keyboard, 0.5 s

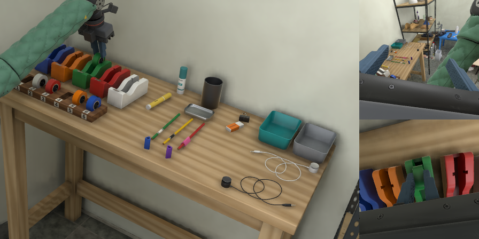R -179 688 1495, 15 95 27, 89 -1 -46, 18. L -531 303 1034, 98 14 -15, -19 33 -92, 110. Camera 777, 7 52 85, 99 -13 0

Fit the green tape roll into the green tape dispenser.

R> f12 x17
